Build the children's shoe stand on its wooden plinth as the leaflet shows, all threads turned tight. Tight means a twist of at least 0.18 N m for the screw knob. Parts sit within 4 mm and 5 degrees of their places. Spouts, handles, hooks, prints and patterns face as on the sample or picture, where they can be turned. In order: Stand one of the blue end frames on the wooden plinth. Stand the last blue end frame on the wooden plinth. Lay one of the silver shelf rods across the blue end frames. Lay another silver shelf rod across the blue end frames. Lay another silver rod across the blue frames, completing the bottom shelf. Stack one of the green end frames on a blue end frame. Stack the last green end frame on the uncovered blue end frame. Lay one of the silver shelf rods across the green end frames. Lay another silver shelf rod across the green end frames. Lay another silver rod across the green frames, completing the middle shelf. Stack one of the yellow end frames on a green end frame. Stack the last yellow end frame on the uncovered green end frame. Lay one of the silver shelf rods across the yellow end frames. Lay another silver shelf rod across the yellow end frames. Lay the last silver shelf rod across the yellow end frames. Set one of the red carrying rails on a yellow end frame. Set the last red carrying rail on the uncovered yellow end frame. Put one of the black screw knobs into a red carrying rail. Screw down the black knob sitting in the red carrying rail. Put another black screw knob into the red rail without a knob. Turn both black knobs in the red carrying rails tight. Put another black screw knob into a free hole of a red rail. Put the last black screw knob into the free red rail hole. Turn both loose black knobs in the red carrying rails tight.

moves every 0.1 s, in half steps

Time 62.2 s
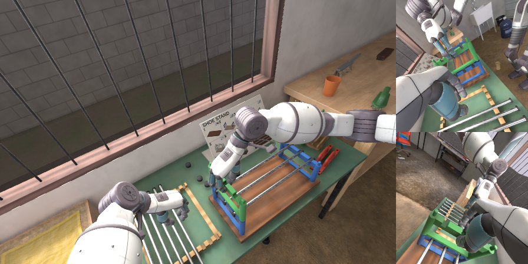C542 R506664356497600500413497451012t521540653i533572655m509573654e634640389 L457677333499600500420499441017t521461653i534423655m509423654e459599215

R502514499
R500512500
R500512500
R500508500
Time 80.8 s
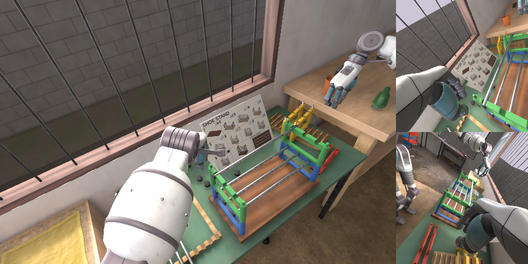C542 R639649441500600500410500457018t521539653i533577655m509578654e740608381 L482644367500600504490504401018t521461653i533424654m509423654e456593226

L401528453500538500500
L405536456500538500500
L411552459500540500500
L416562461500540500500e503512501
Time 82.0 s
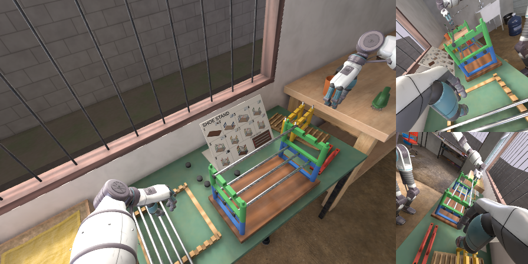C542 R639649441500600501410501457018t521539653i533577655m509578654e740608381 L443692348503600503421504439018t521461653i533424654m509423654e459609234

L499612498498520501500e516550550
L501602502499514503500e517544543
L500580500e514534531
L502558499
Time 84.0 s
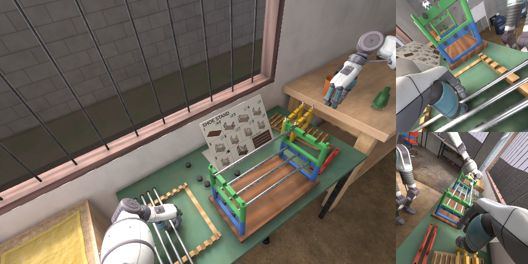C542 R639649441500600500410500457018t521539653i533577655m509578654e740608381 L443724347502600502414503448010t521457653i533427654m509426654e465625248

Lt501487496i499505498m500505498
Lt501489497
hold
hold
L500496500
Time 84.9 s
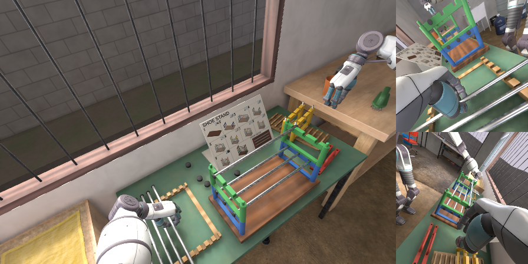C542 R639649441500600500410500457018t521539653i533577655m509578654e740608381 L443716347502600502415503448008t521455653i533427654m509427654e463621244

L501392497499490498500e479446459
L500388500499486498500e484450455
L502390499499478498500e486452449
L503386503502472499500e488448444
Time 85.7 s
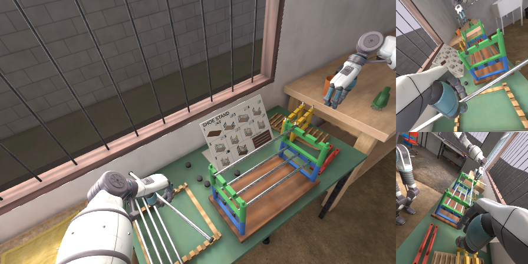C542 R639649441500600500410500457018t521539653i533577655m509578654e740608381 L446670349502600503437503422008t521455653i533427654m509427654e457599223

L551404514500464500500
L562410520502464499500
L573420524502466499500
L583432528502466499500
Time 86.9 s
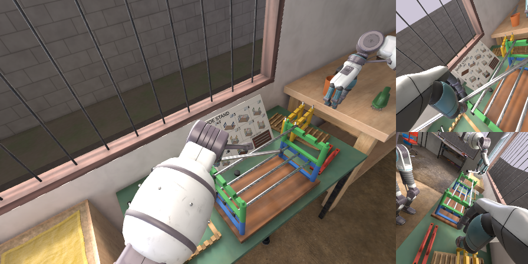C542 R639649441500600500410501457018t521539653i533577655m509578654e740608381 L501640367499600504509504400008t521455653i533427654m509426654e455594233

L608502534500464500500e504528610
L608504534500464500500e513534624
L606506535500466500500e523536632
L606512535500468500500e532538637
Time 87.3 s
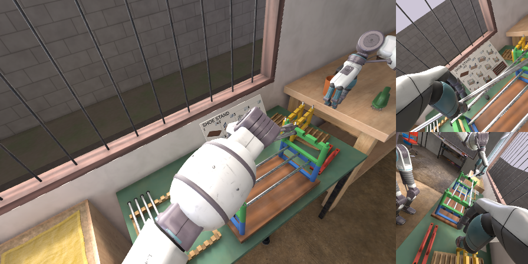C542 R639649441500600500410501457018t521539653i533577655m509578654e740608381 L523641374499600504534504406008t521455653i533427654m509427654e458601258

L605516533500474500500e542538635
L603526532498478501500e550540629
L593540530498484501500e553542610
L579548528500490500500e550542585
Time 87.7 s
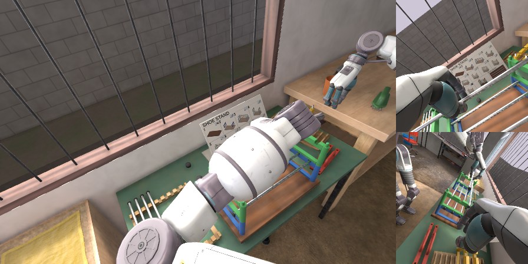C542 R639649441500600500410501457018t521539653i533577655m509578654e740608381 L544646381499600504549504413008t521455653i533427654m509427654e468609284

L551552516500496500500e532536547
L522544505
L504524500500500500500
hold
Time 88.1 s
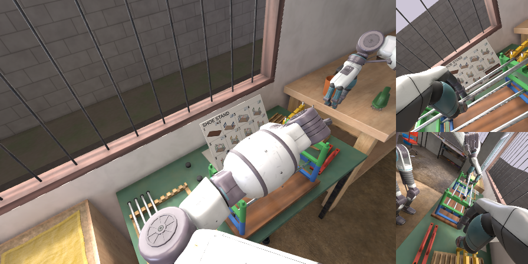C542 R639649441500600500410500457018t521539653i533577655m509578654e740608381 L551655383498600503551504414008t521455653i533427654m509426654e472615290

hold
L500500500i500505499m499506498
hold
hold
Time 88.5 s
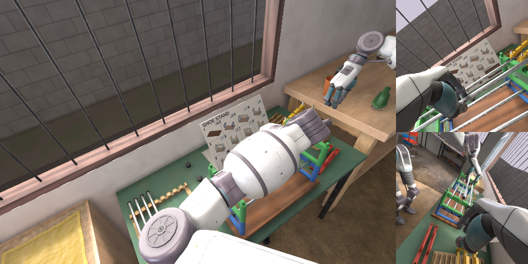C542 R639649441500600500410500457018t521539653i533577655m509578654e740608381 L551655383499600503551504414008t521455653i534427655m509427654e472615289

L499504498
L500510500
L502514499499500503500
L502514499
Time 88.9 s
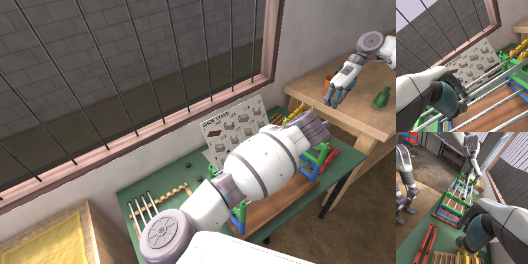C542 R639649441500600500410500457018t521539653i533577655m509578654e740608381 L551657383498600503551504414008t521455653i534427655m509427654e473616289

L502514499
L501514502498500501500
L500512500
L500512500
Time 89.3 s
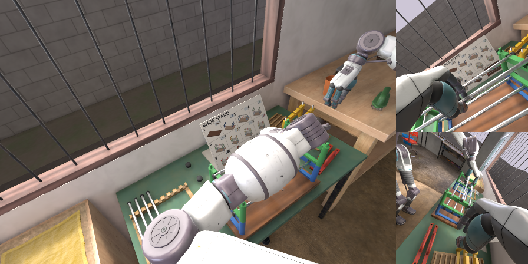C542 R639649441500600500410500457018t521539653i533577655m509578654e740608381 L551660383497600502551503414008t521455653i534427655m509427654e473618290

L500514500
L500514500
L500510500
hold
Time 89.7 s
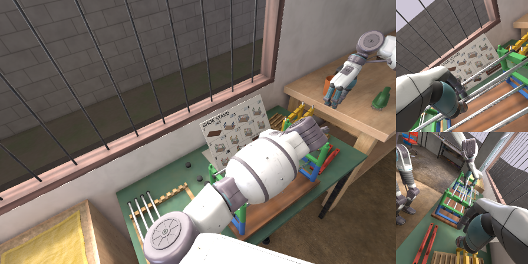C542 R639649441500600500410500457018t521539653i533577655m509578654e740608381 L551663383497600502551503414008t521455653i534427655m509427654e474619289

hold
hold
R492512517500504500500 L502502499t500495499i500502500m500503499
R485526535500508500500 L502504499t500501500i500501500m500501500
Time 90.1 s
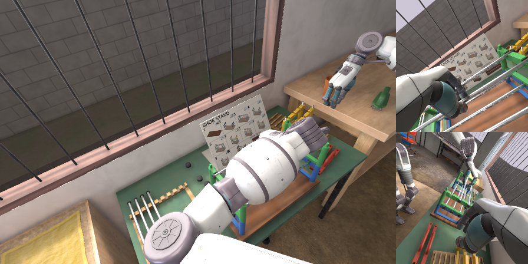C542 R638651443500600500409500458018t521539653i533577655m509578654e739609381 L552664383497600502551503414009t521456653i534426655m509426655e474619289

R479536549500520500500 L500504500i500499500m500499500
R477536555500532500500 Lt500501500
R479534549501538502500 Li500499500m500499500
R481530544501540502500 L499496498t500501500i500498500m500499500
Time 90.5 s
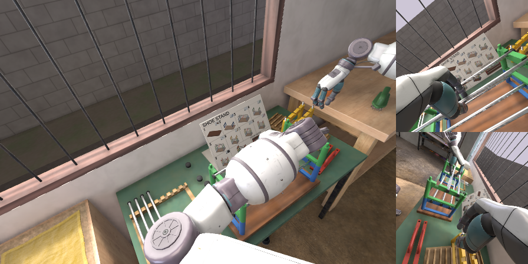C542 R634658454500600499402500479018t521539653i533577655m509578654e734614383 L551664383497600502551503414012t521457653i534425655m509425655e474620289

R482530543503540501500 L499480498t500505500i500495500m500495500e496484506
R481528544503540501500e497504499 L495462498t500508500i500493500m500493500e494474505
R482528541503538501500 L474454492500502500500i500495500e481468482
R483526541503538501500 L446456483500504500500t500499500i500502500m500502500e466466454
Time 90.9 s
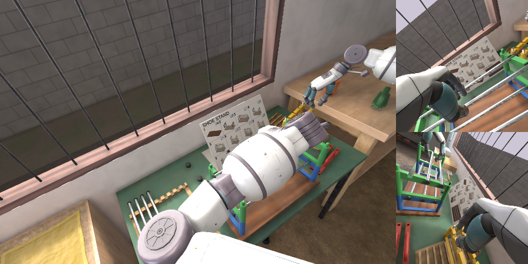C542 R630664463499600500400499507018t521539653i533577655m509578654e732616384 L548656382497600502550504414026t521465653i534419655m509419655e472615288

R482528537503536501500 L419466471500508500500t500497500e451462417
R481526535503536501500 L403476465500516500500e447460388
R481524540503538503500 L391482464500524500500e448454368
R483530541503540501500 L390490462499528498500e455454358
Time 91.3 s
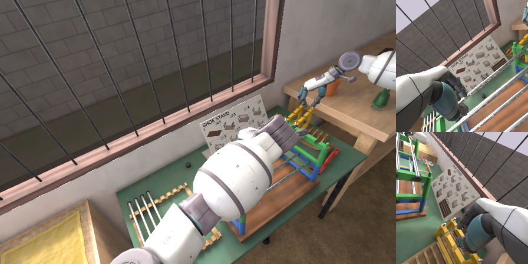C542 R626670471498600500406498534018t521539653i533577655m509578654e730618384 L527652375496600502539504408018t521461653i534423655m509423655e462607267

R483534541503540501500 L392494461501532497500e465456357
R482530543503540501500 L393494463501536497500e474454362
R482534541503540501500 L391498464501538497500e485454371
R480534542504540500500 L389496465501540497500
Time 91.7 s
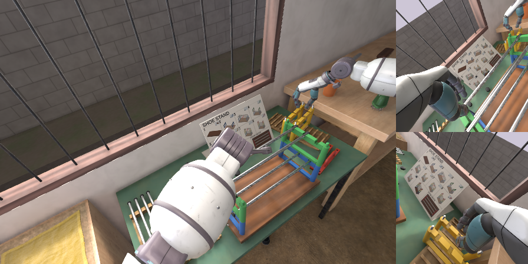C542 R623677480498600501419497559018t521539653i533577655m509578654e726622385 L505651367498600503513504401018t521461653i534423655m509423655e456597239

R479542545504538500500 L389498465502540499500
R481554544503534501500 L388504463500538500500
R483554534503524501500 L389506465499538498500
R490546522502512499500 L392506466499538498500
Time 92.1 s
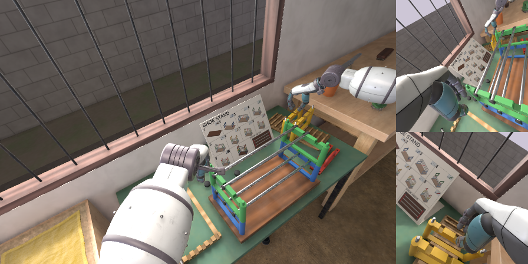C542 R619687488497600503433496574018t521539653i533577655m509578654e718628387 L482651359499600504485504401018t521461653i534423655m509423655e456591221

R498528510 L394514465499538498500
L396522464500538500500
L396532464500538500500e501502493
L401544466500538500500e499508507
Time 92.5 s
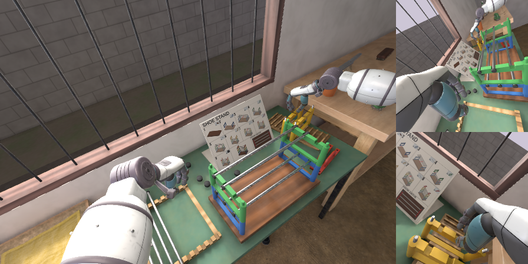C542 R619690488498600503433496574018t521539653i533577655m509578654e716630387 L460657352500600504459504409018t521461653i534423655m509423655e457590215

L410560471499540498500e498518521
R499500503 L418570474500540500500
L428582478498538501500
L439594482498538501500
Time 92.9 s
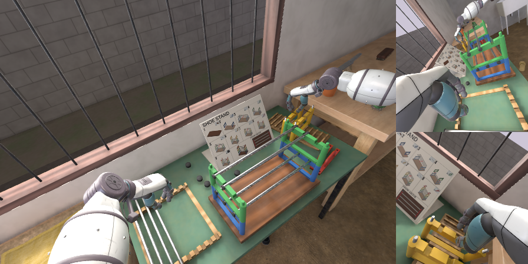C542 R619690489498600503433496574018t521539653i533577655m509578654e716630387 L443672346502600504436504423018t521461653i534423655m509423655e457595221

L451600485498538501500
L464606488499536503500
L475610494499532503500e508548565
L485612496496526502500e510546566
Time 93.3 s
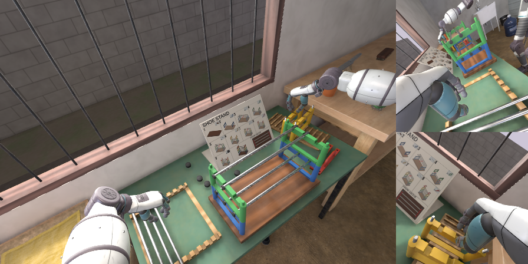C542 R619690489498600503433496574018t521539653i533577655m509578654e716630387 L436695343503600503419504441018t521461653i534423655m509423655e458606234

L491608500497518503500e513548558
L497604499499512503500e515548548
L499584498499508503500
L500558500
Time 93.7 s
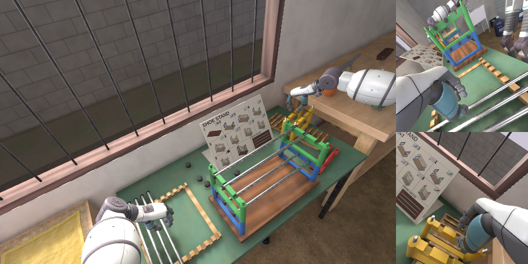C542 R619690489498600503433496574018t521539653i533577655m509578654e716630387 L435714343503600501414503448018t521461653i534423655m509423655e461616245

L500528500
hold
hold
L502500499
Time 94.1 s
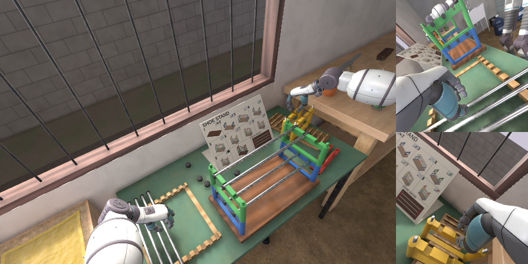C542 R619690489498600503433496574018t521539653i533577655m509578654e716630387 L436716343502600501414503448018t521461653i534423655m509423655e462618246

R500502500
R500508500 L501506502
R500516500 L501514502
R500524500 L503522501
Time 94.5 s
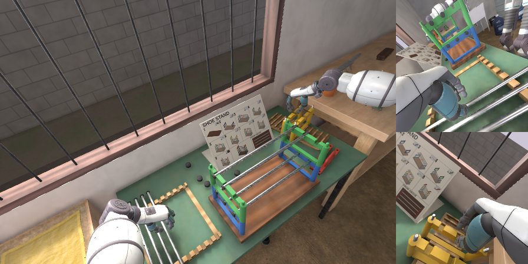C542 R619692489498600503433496574018t521539653i533577655m509578654e716630386 L436719343502600501414502448018t521461653i534423655m509423655e462618247

R500528500 L501524502
R500530500 L501526502
R500530500t500502500i500497500m500498500 L500526500t500498500i500503500m500502500
R500522500t500505500i500494500m500495500 L499518498t500495500i500506500m500505500
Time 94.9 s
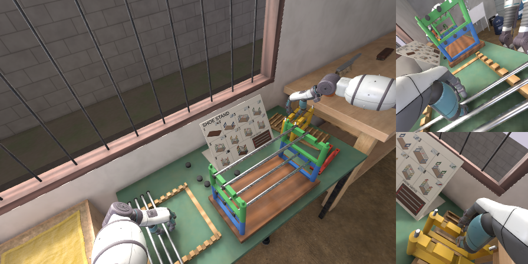C542 R619698489498600503433496574016t521540653i534576655m509577654e714633386 L436724343502600501414503448016t521460653i534424655m509424655e463621249

R500510500i500494500m500495500 L497510497t500495500i500506500m500505500
R500502500t500499500i500499499m500498500 L497504499t500499500i500506500m500505500
Rt500505499i499497499m500499499 Lt500499500i499502500m500501500
Rt501510497i499495498m500497498 Lt500495498i499503498m500502498
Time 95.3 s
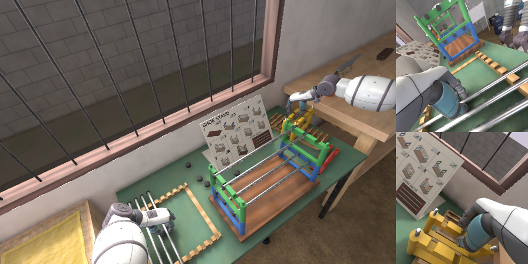C542 R619698489498600503433496574013t521540653i534574655m509574654e714633386 L436724343502600501414502448010t521458654i534428655m509428655e464622249

Rt501513496i499493498m500496498 Lt501490497i499505498m500503498
Lt501487496i499506497m500505497
Lm500505498
R500498500 L500498500
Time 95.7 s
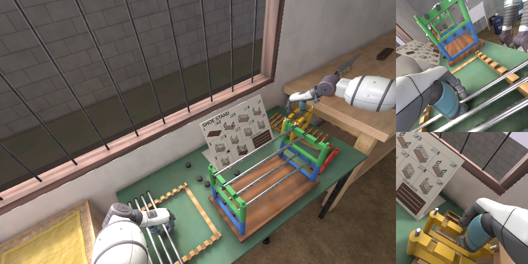C542 R619699489498600503433496574012t521541653i534574655m509574654e714633386 L435724343502600501414502448008t521456653i534428654m509428654e464622249

R500480500 L500480500
R500456500 L500456500e487472482
R501420502 L498424501502498499500e481456469
R502400499500496500500 L499404498502494499500e480450461
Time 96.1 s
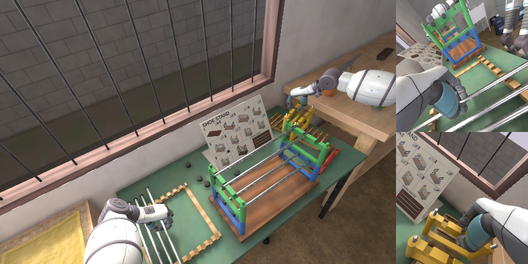C542 R619688489498600503433496574012t521541653i534574655m509574654e716630386 L435714343502600502415503448008t521456653i534428654m509428654e461617245

R499388498500484500500 L501392497499490498500e481450454
R499388498500472500500 L500388500499486498500e485448452
R501404493498466501500 L503392501499482498500e486448451
R502410490498462501500 L505390502500476500500
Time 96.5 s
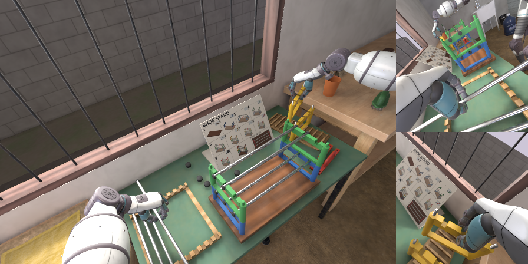C542 R619666488497600504420496560012t521541653i534574655m509575654e719622390 L435690343502600502422502438008t521456653i534428654m509428654e458606235

R504420480498460501500 L512390501500472500500
R505424472498460501500 L521392502502470499500
R506424464499460498500 L529392506501468497500
R507428457499460498500 L539396508501466497500
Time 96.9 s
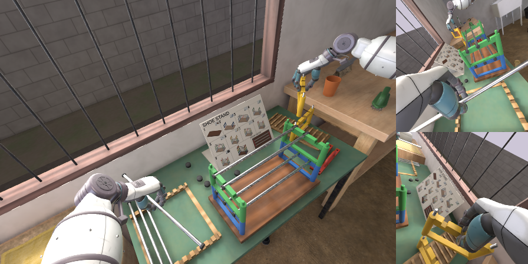C542 R620650481497600503406496535012t521541653i534574655m509575654e720616392 L440667344501600502438503422008t521456653i534428654m509428654e457596223

R508436450497460499500 L552404512502466499500e502454451
R507442444496460502500 L563412513502468499500e502458457
R509448439498460501500 L576420516502468499500e503466463
R511456433497460499500e517480499 L587434517499466498500e503476472
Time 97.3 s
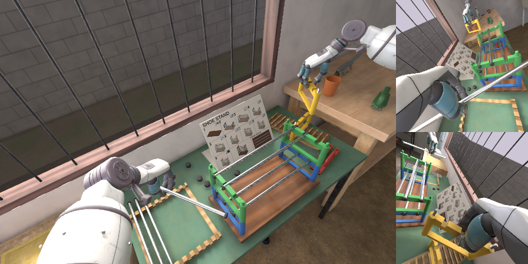C542 R622638469497600502400497507012t521541653i534574655m509575654e722612391 L454650348500600503458503409008t521456653i534428654m509428654e457588214

R512458431497460499500 L595446520499466498500e502480481
R510458430497460499500t502511497m499495498 L599456523502468499500
R511464427497460499500 L603472523502468499500
R511466427497460499500 L606480524501466497500
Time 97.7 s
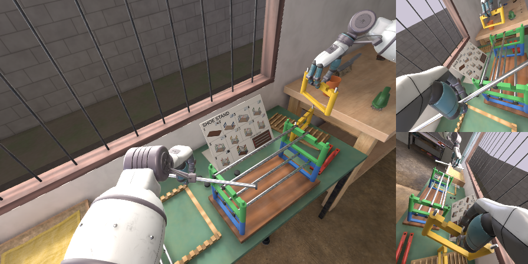C542 R624630454497600501402497479012t521541653i534574655m509574654e726608390 L475642352500600503481503402008t521456653i534428654m509428654e457585212

R510462425497460499500 L608486525501466497500
R511460423497462499500 L610492524500466500500
R513458417497466499500 L610496524500466500500t502489497i499506499m499506498e491512557
R514456415497472499500 L608498525500468500500e490516575
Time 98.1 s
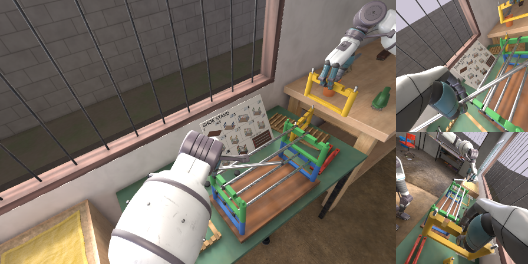C542 R626621437498600500411498455012t521541653i534574655m509574654e729606389 L498640358500600504505504400008t521457653i534428655m509428654e456587220

R511462427497482499500 L607498523500468500500e492522587
R509476448 L609504523500466500500e496530603
R504486474 L609502527502466499500e501532618
R500496491496498502500 L609504527500466500500e509534635
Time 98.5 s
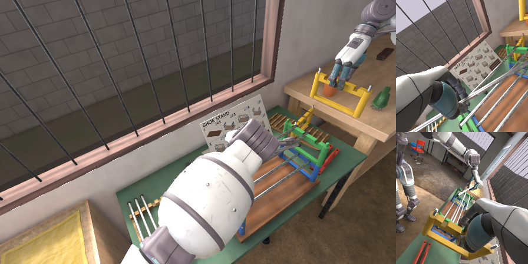C542 R628617428498600500413498450012t521541653i534574655m509574654e733603387 L521640363499600504529504404008t521457653i534428655m509428654e455592241

L610512524497468499500e520540645
L609510527498472501500e531538649
L607518523498476501500e541540646
L607528522498482501500e550542638
